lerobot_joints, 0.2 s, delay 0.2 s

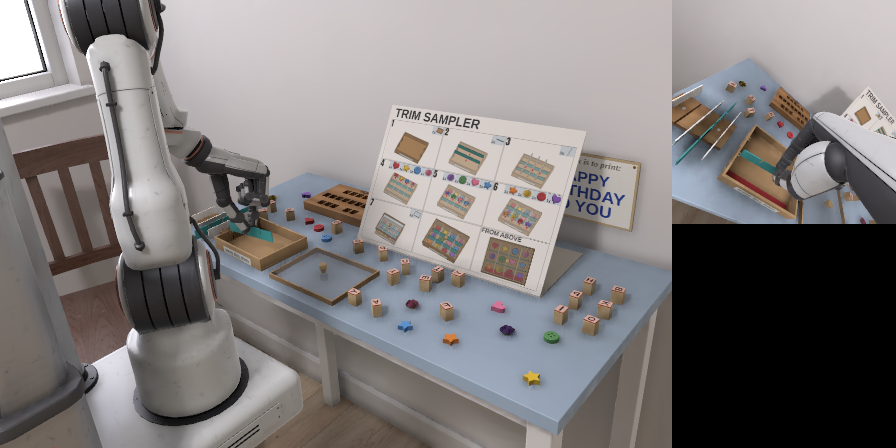R joints -55 1 128 -67 57 79, 419 294 70, 1 -13 -99, 99 -11 2, 0, tips 22 57 176, 23 75 178, 9 64 89, -14 62 80, -32 60 72. Torso joints 418. Base. Camera -289 -693 623, 63 64 -43, 68 -73 -8
{"j1.pos": -55.2, "j2.pos": 1.5, "j3.pos": 128.3, "j4.pos": -67.2, "j5.pos": 57.2, "j6.pos": 79.1, "grip.pos": 0, "thumb_x.pos": 22.0, "thumb_y.pos": 57.2, "thumb_z.pos": 175.9, "index_x.pos": 23.3, "index_y.pos": 75.3, "index_z.pos": 178.2, "middle_x.pos": 9.2, "middle_y.pos": 64.2, "middle_z.pos": 89.2, "ring_x.pos": -14.3, "ring_y.pos": 61.6, "ring_z.pos": 79.5, "little_x.pos": -31.5, "little_y.pos": 59.9, "little_z.pos": 71.9, "t1.pos": 417.9, "forward.pos": 0.0, "left.pos": 0.0, "turn_left.pos": 0.0}

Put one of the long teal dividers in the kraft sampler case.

{"j1.pos": -55.0, "j2.pos": 1.0, "j3.pos": 129.5, "j4.pos": -67.7, "j5.pos": 55.2, "j6.pos": 80.8, "grip.pos": 0, "thumb_x.pos": 23.6, "thumb_y.pos": 66.2, "thumb_z.pos": 172.9, "index_x.pos": 24.9, "index_y.pos": 66.7, "index_z.pos": 175.0, "middle_x.pos": 9.1, "middle_y.pos": 63.6, "middle_z.pos": 89.4, "ring_x.pos": -14.7, "ring_y.pos": 61.2, "ring_z.pos": 79.8, "little_x.pos": -30.7, "little_y.pos": 59.3, "little_z.pos": 72.2, "t1.pos": 417.9, "forward.pos": 0.2, "left.pos": 0.1, "turn_left.pos": 0.0}
